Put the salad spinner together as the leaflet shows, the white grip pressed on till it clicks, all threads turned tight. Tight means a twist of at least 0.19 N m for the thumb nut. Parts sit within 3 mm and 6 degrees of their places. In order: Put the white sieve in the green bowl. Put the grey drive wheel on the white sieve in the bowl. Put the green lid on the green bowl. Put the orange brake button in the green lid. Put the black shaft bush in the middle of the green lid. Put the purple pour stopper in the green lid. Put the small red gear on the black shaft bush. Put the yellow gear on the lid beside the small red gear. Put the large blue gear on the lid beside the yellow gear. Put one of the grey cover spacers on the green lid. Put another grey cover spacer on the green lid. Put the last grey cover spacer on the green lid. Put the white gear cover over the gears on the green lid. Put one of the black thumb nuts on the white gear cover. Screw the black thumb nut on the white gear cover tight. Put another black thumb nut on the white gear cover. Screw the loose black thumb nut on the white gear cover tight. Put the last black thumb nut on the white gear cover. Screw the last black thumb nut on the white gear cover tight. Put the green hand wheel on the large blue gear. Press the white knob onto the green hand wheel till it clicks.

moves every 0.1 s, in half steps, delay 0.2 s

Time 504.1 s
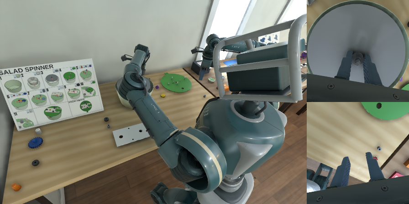C543 R581626447500600500534500594033e656578441 L482641443481598509544500590023e487587363

L506506500498502500500
L511510503496502501500
L509510504
hold
L500508500
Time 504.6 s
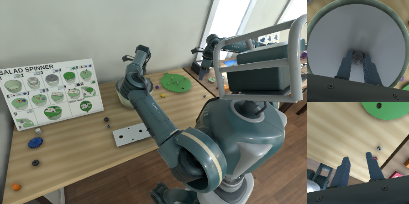C543 R581626447500600500534500594033e656578441 L483642444481598508545501590023e489588364

L500514500
L500520500
L500516500
L500510500
hold
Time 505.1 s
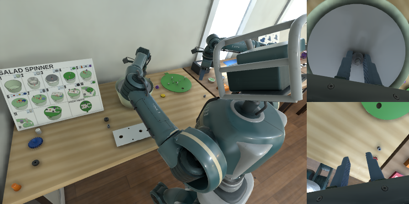C543 R581626447500600500534500594033e656578441 L484646444481598508544502590023e489589365

hold
hold
L500500498500500500510
hold
hold
hold
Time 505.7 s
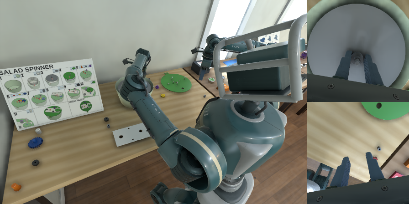C543 R581626447500600500534500594033e656578441 L484647444481598508544501590026e488590364

R499502502500506500540 L500490500
R494506510500514502540 L500472500
R488512519502526501540 L502448500
R481518530503540503540e484510512 L501426496
R475524539505554503540 L495432470500504498500
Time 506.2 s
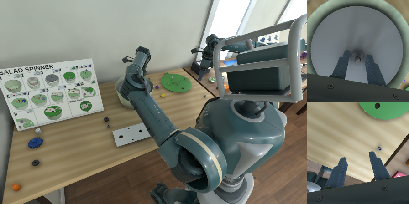C543 R580627448500600500540500592050e656578441 L484643444481598508544501590033e489589364

R472530544505562505533 L488458429497510495500
R470530545505566505500 L484484395496514493500e419462405
R468530547505568505500e469504516 L483492381496514493500
R469530549507568502500e466508519 L485494380496514491500
R471532548507568504500e463502515 L485494380496514491500
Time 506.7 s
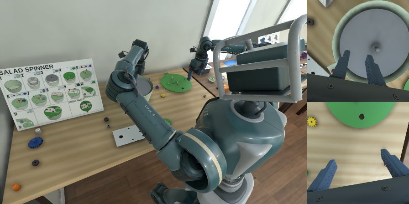C543 R573634458498600505581499559095e650579444 L481631428484598508551501586033e479579352

R471530548507568504500 L484494378494514491500
R471528548507568502500e456504515 L484492378494516491500
R471530548506568500500e451512518 L484494378494516493500
R473532548506568499500 L484494376494514493500
R473530548506568499500 L484492378492514492500
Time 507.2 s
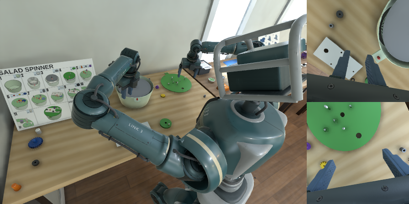C543 R565642471501599511600499501097e640579448 L477629396492599507562500578033e464577323

R473532548507568496500 L484492378492516492500
R472532546507568496500 L483494383492516494500
R472530546507568496500 L484494386492514494500
R476528543508564498500 L488494404495512495500
R477526539506558499500 L490496428495508497500
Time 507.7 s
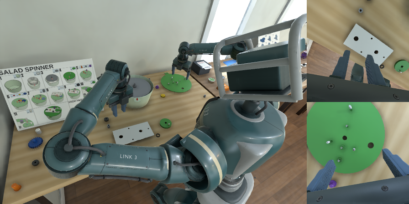C543 R558651484511599513582498443097e623582452 L473627365498600503572500569033e460583293

R481522532504548499500 L493498456495506497500
R487514524504534499500 L498500482
R493508514504520499500e482518502
R497504505 L500500500
hold
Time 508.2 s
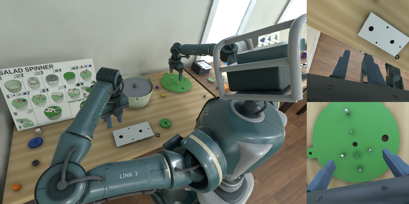C543 R553656492518598510550500414097e609586452 L471626352500600500576500565033e461588279

hold
hold
R497514503
R495532505498498500500
R499548504
R505552505500498500500
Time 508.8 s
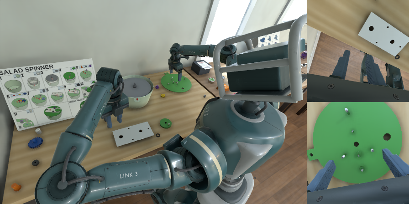C543 R552658492518598511549500413097e608588452 L471626352500600500576500565033e461588280

R510546506
R507534504
R505518503
hold
hold
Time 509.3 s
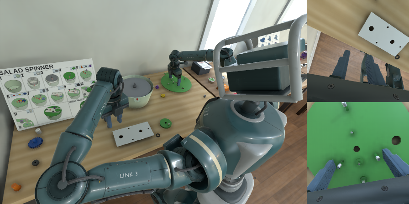C543 R553669494518598510550500413097e607594453 L471626352500600500576500565033e461588280

hold
R500500500500500500460
R500500500500500500460
R500500500500500500460
R500500500500500500460
R500500500500500500460
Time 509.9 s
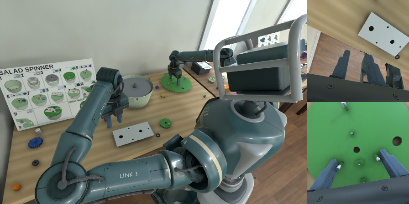C543 R554670494518598510550500413081e607594454 L471626352500600500576500565033e461588280

R500500500500500500490
R498490499500500500490
R495474497500500500490
R488450493500498500500
R483430488500496500500
R476424485500482500500
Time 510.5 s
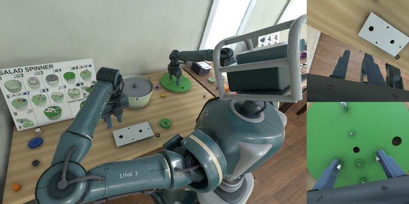C543 R553668494518598510550500413077e607593453 L471626352500600500576500565033e461589280

R473432484500460500500
R471438483500442500500
R466434480500434500500
R463428476500432500500
R460428473500432500500e497464488
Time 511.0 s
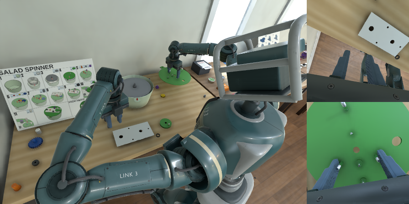C543 R547651490514598514571500429077e608586452 L471626352500600500576500565033e461588280

R458432471500432500500
R453438470500432500500
R451448467500432500500
R448458464500432500500
R445468462500432500500
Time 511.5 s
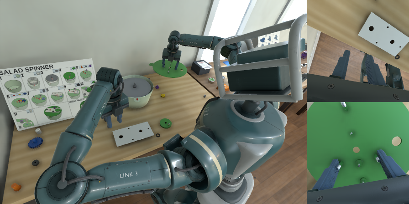C543 R538634483504598520598500478077e607578449 L471626352500600500576500565033e461588280

R445478462500432500500
R445488460500432502500
R442496457500432502500
R439506453500432500500
R434512450500430500500
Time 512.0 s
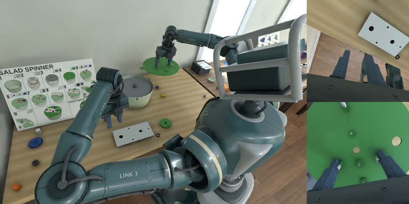C543 R522626472491598518589500546077e602577447 L471626352500600500576500565033e461588280

R434516449500432500500
R433518447500432500500
R433520447500432500500
R431518447500430502500
R436518450500434502500
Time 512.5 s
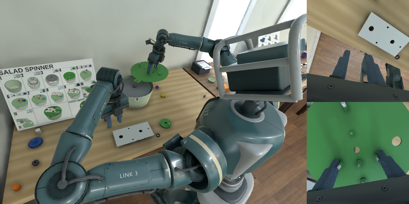C543 R506629459482598509546500589077e590581445 L471626352500600500576500565033e461588280

R443516454500440500500
R456512464500452500500
R468508473500466500500
R482504484500480502500
hold
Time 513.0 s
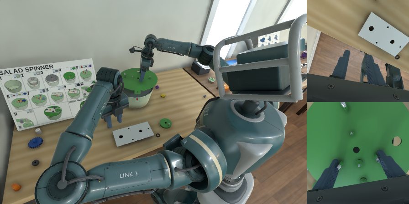C543 R491633447480598499495500600077e576587439 L471626352500600500576500565033e461588280

hold
hold
hold
R497498497
R494498493
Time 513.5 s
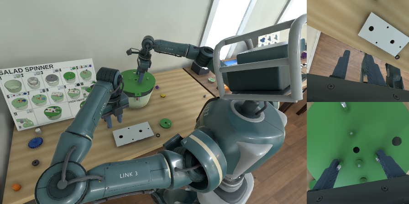C543 R488635445480598496482500598077e574588438 L471626352500600500576500565033e461588280

hold
R500498498499500502500
hold
hold
R497508495
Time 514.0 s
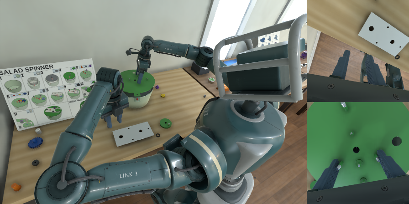C543 R487634444479598496482500598077e573588437 L471626352500600500576500565033e461588280

R496516491
R496520493
R500518498
R500512500
hold
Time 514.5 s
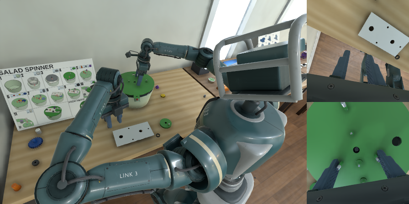C543 R486637442479598496482500598077e573589437 L471626352500600500576500565033e461588280

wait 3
R500500500
R502508500
R502516500
hold
R500512502
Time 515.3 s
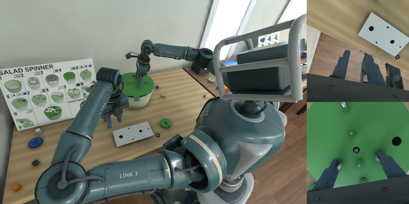C543 R486639442478598495482501598077e573591438 L471626352500600500576500565033e461588280

hold
hold
R499498502
R499488502
R500480500
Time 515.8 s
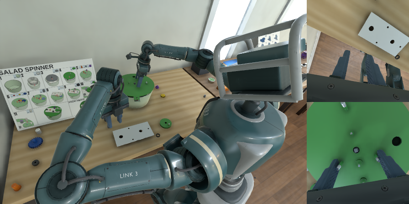C543 R487640442478597493483504598077e574592438 L471626352500600500576500565033e461588280

R500474500
R503474503
R504478507
R504486507
hold
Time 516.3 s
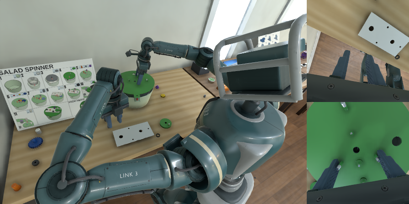C543 R487636443479598496482500598077e573589437 L471626352500600500576500565033e461588280

hold
hold
R497504495
R496510491
R496510493
hold
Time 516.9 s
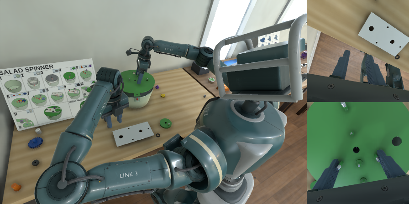C543 R487635443479598496482500598077e573588437 L471626352500600500576500565033e461588280

R500504500
R500510500
R500512500
R500510500e500498500
R500506500
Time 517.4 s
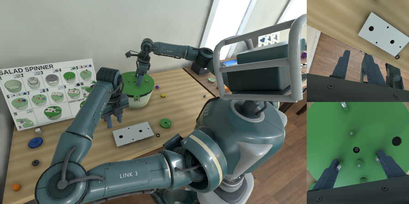C543 R486638443479598496482500598077e573590437 L471626352500600500576500565033e461588280

hold
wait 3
R502500500
R502508500
R502516500
R500512500
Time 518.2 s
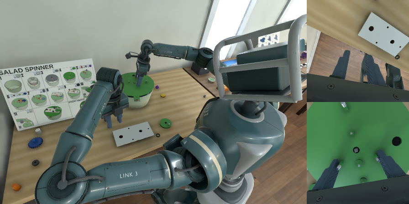C543 R486639443479598496482500598077e573590438 L471626352500600500576500565033e461589280

R498508500
hold
hold
R498498500
R498488500
R498478500
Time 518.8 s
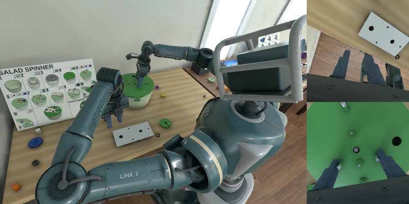C543 R487640443478597496482500598077e574590438 L471626352500600500576500565033e461589280

R500472500
R503474503
R504478507
R503486505
hold
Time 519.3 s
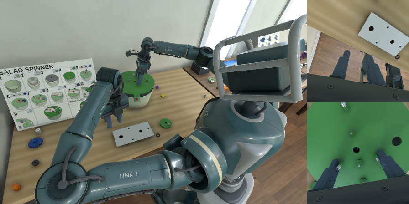C543 R487636443479598496482500598077e573588437 L471626352500600500576500565033e461589280

R500498500
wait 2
R499508496
R496516493
R496520493
R497518497
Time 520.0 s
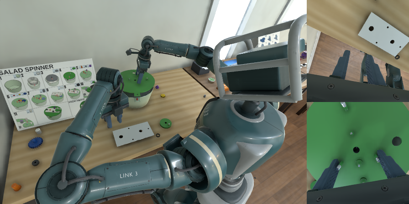C543 R487635444479598496482500598077e573588437 L471626352500600500576500565033e461589280

R500512500
hold
hold
hold
hold
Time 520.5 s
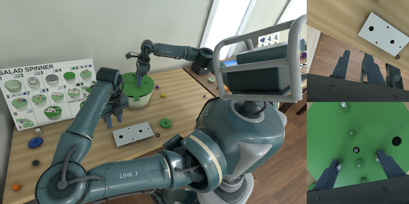C543 R486639443479598496482500598077e573590438 L471626352500600500576500565033e461589280

R502500500
R502508500
R500516500
R500512498
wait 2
R498498499
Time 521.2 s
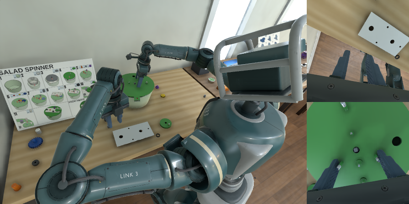C543 R487640443478597496482500598077e574590438 L471626352500600500576500565033e461588280

R498488499
R498478499
R500472500
R503474505
R504478509
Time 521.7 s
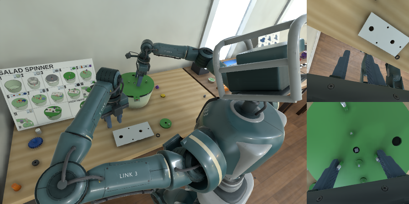C543 R486639442479598496482500598077e573590437 L471626352500600500576500565033e461589280

R504484507
hold
R500498500
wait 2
R497508497500498500500
R496516493500496500500
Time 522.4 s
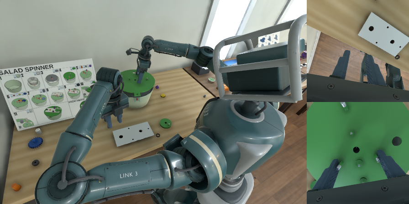C543 R487634444479598496482500598077e574588437 L471626352500600500576500565033e461589280

R496520493
R499518496
R500512500
hold
hold
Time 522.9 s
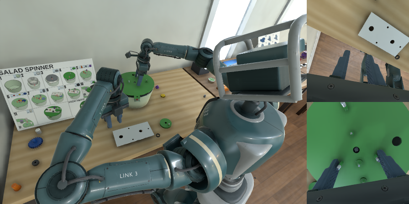C543 R486638442479598496481500598077e573590437 L471626352500600500576500565033e461589280

hold
R502502500
R501508498
R500510500
R500508500
R500504500
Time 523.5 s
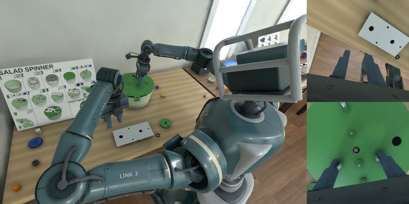C543 R487640443479598496481500598077e573590438 L471626352500600500576500565033e461589280

hold
hold
hold
R500504500
R500508500
hold
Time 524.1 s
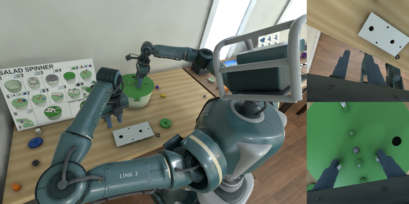C543 R487641443479598495481500598077e573591438 L471626352500600500576500565033e461589280

R500504500500500500510
hold
hold
hold
R500496498 L498500499500498500503
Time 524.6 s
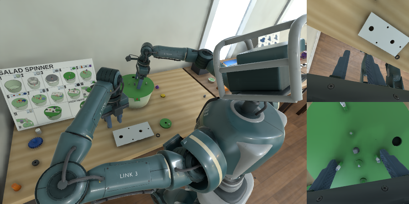C543 R486643443479598496481500598087e573592438 L471626352500600500576500565033e461589280

R500482500 L484502494502490501500
R502462500 L467502483503482503500e507506478
R510440500 L443506471504468507500e510512467
R527432500500500498500 L421508464505456511500
R563450503501500496500 L406512455505448511500
R597478502500500494500 L397516451505442513500
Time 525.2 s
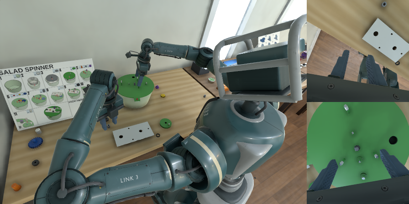C543 R487636442479598496481500598087e574588438 L464627349497600501567501574036e463590275

R619494505502500491500 L395520450505440513500
R623496504502500491500e607482539 L395524450503440514500
R623498504500500492500e607486531 L397530449503442514500
R625498504500500492500 L397534449502442516500
R625498504501500489500 L399536449498440517500
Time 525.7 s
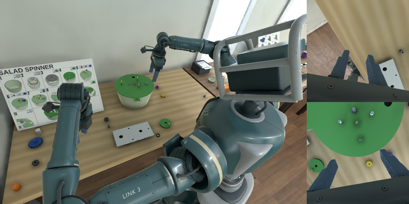C543 R511629444484599498481499598087e595582447 L438631336486599502522501598036e466598266

R623496504501500489500 L401542449494436516500
R623496504500500490500 L403546450494436516500
R623498504500500492500 L405550451492438516500e488494526
R625498504502500491500 L407554451491438515500e483492537
R623498504501498489500 L410556452493440514500e481490546
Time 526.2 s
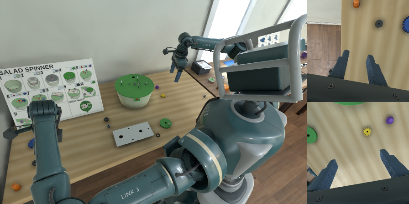C543 R540627445490600499481499598087e623582452 L415641324477597491472503596036e465600266

R616498504500498490500 L417554455493444514500
R608498502500500492500 L426548461493450514500
R585498502500500494500 L443536471495462512500
R558498502500500494500 L463524483498474509500
R529500501499500496500 L480512495499488504500
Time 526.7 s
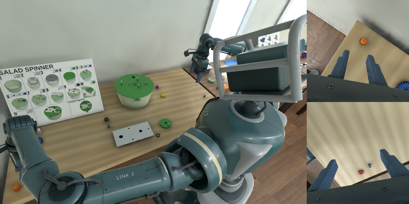C543 R571627446497600500480500598087e649588448 L392655311477593471426502568036e460599278

L492506500
hold
hold
L496512501
L492526500
